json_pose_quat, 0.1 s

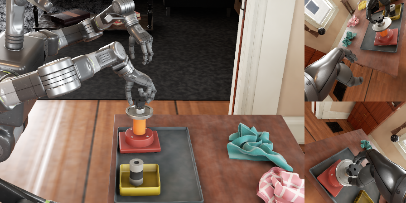R 497 -46 193, 0 -1 -100, 90 44 0, 48, tips 15 15 124, 24 78 125, 6 78 125, -10 40 65, -21 39 59. L 478 234 240, 0 0 -100, -77 64 0, 56, tips 15 -11 125, 23 -82 126, 6 -82 125, -10 -40 66, -22 -39 59. Base. Camera 591 -1507 945, -3 89 -46, 100 4 2
{"right": {"position": [0.497, -0.046, 0.193], "rotation": [0.003, 0.529, 0.849, -0.004], "gripper": 0.048, "thumb": [0.015, 0.015, 0.124], "index": [0.024, 0.078, 0.125], "middle": [0.006, 0.078, 0.125], "ring": [-0.010, 0.040, 0.065], "little": [-0.021, 0.039, 0.059]}, "left": {"position": [0.478, 0.234, 0.240], "rotation": [0.002, -0.424, 0.905, 0.000], "gripper": 0.056, "thumb": [0.015, -0.011, 0.125], "index": [0.023, -0.082, 0.126], "middle": [0.006, -0.082, 0.125], "ring": [-0.010, -0.040, 0.066], "little": [-0.022, -0.039, 0.059]}, "base": [0.000, 0.000, 0.000]}

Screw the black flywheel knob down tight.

{"right": {"position": [0.499, -0.046, 0.193], "rotation": [-0.002, 0.362, 0.932, 0.000], "gripper": 0.040, "thumb": [0.015, 0.021, 0.124], "index": [0.024, 0.072, 0.125], "middle": [0.006, 0.072, 0.125], "ring": [-0.010, 0.040, 0.066], "little": [-0.021, 0.039, 0.060]}, "left": {"position": [0.478, 0.235, 0.240], "gripper": 0.057, "middle": [0.006, -0.083, 0.125], "little": [-0.021, -0.039, 0.059]}}
